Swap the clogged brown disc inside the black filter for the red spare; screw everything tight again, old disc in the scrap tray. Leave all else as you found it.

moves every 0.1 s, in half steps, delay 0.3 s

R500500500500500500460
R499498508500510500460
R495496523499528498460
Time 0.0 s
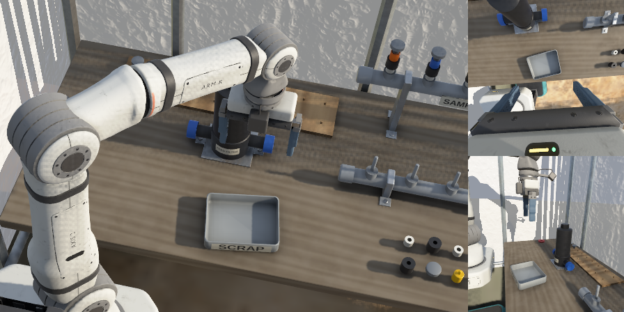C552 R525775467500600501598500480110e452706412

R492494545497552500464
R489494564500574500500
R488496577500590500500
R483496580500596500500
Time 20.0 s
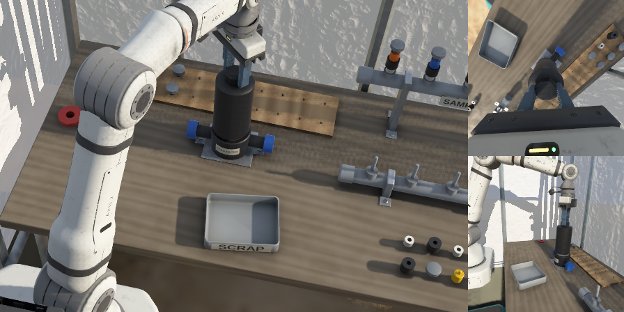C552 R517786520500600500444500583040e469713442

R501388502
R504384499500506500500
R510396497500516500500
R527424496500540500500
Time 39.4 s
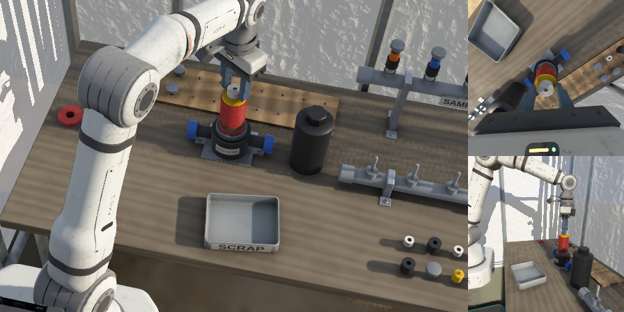C552 R517797520500600501440500580040e470714443

R500500500502604499500
R498500501500606500500
R500500500500606500500
R500500500500604500500
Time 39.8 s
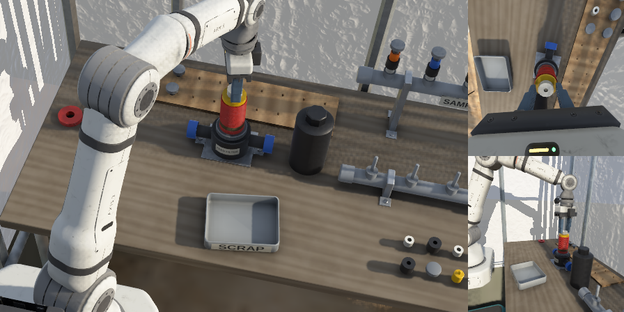C552 R517797520501600500512500599040e470714443

R500498500502604499500
R500500500500606497500
R499500498499606498500
R500500500500606500500
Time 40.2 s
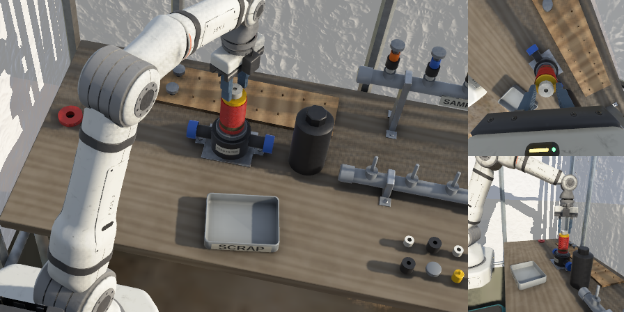C552 R517797520500600500579500562040e470714443

R500500500502604499500
R500500500502604499500
R500498500500606500500
R502498499500606500500
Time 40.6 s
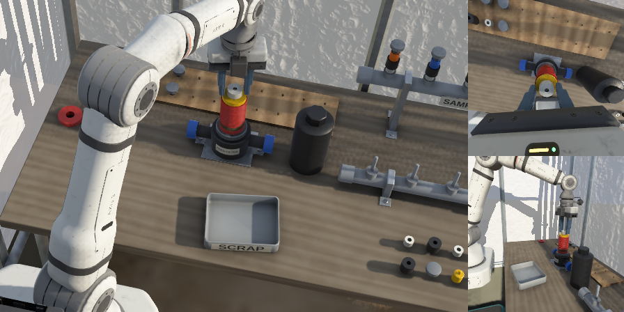C552 R517797520500600500599500487040e470714443

R500500500502604499500
R499500498502604499500
R500500500500606500500
R500500500500606500500
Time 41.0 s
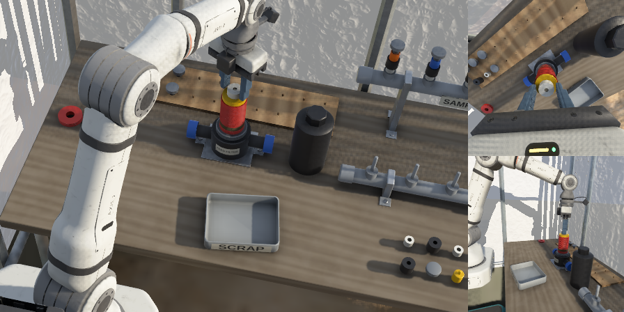C552 R517797520500600500561500421040e470714443

R500500500502604499500
R500498500502604499500
R500498500500606500500
R500500500500606500500
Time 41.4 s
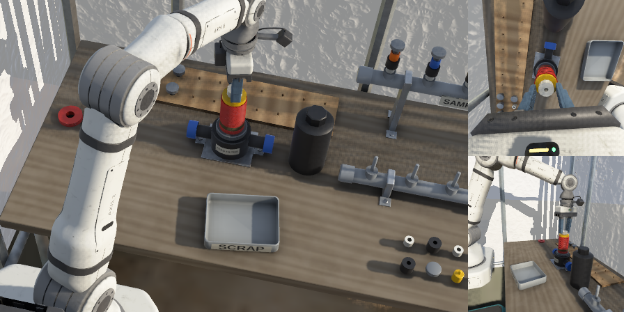C552 R517797520500600500488500401040e470714443

R500500500500606497500
R500500500500604497500
R500500500500604500500
R500500500500578500500
